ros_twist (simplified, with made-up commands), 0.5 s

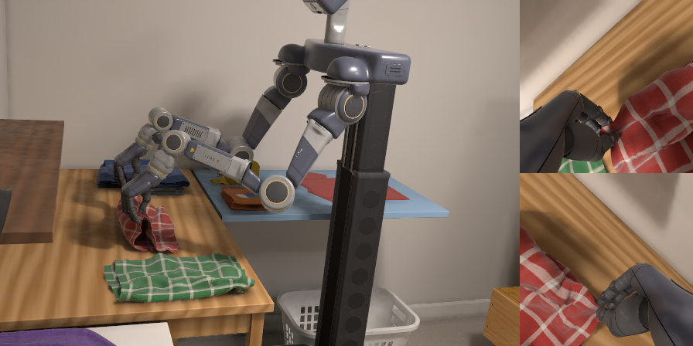R 602 -183 917, -8 -1 -100, 100 5 -8, 0, tips 16 43 123, 22 55 127, 4 53 125, -13 47 122, -27 49 109. L 599 97 917, -8 0 -100, -100 3 8, 0, tips 20 -44 123, 23 -57 127, 4 -46 122, -13 -47 122, -28 -49 109. Base. Camera 751 1622 1493, -30 -92 -27, -96 28 9

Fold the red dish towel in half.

right_twist: {linear: {x: 0.058, y: -0.001, z: -0.058}, angular: {x: 0.00, y: 0.14, z: 0.00}}
right_gripper: {position: 0.000}
right_thumb: {thumb_x: 0.000, thumb_y: 0.000, thumb_z: 0.000}
right_index: {index_x: 0.000, index_y: 0.000, index_z: 0.000}
right_middle: {middle_x: 0.000, middle_y: 0.000, middle_z: 0.000}
right_ring: {ring_x: 0.000, ring_y: 0.000, ring_z: 0.000}
right_little: {little_x: 0.000, little_y: 0.000, little_z: 0.000}
left_twist: {linear: {x: 0.056, y: -0.001, z: -0.056}, angular: {x: 0.01, y: 0.14, z: 0.02}}
left_gripper: {position: 0.000}
left_thumb: {thumb_x: 0.000, thumb_y: 0.000, thumb_z: 0.000}
left_index: {index_x: 0.000, index_y: 0.000, index_z: 0.000}
left_middle: {middle_x: 0.000, middle_y: 0.000, middle_z: 0.000}
left_ring: {ring_x: 0.000, ring_y: 0.000, ring_z: 0.000}
left_little: {little_x: 0.000, little_y: 0.000, little_z: 0.000}
cmd_vel: {linear: {x: 0.000, y: 0.000}, angular: {z: 0.000}}
